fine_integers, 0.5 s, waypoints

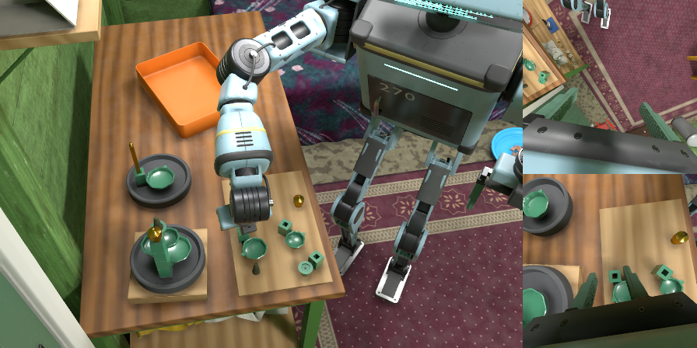R 562 -233 892, -31 -34 -89, -75 66 1, 46. L 440 263 1125, 0 0 -100, 0 100 0, 110. Base. Camera 1113 160 1880, -54 -33 -77, -52 85 0
56219,-23273,89173,11133,-24423,2583,4643,43979,26312,112475,-13,31407,0,11000,0,0,0

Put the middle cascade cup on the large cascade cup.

55851,-23069,89134,9744,-25022,2418,4643,43967,26313,112417,-11,31412,-3,11000,-1,-9,2
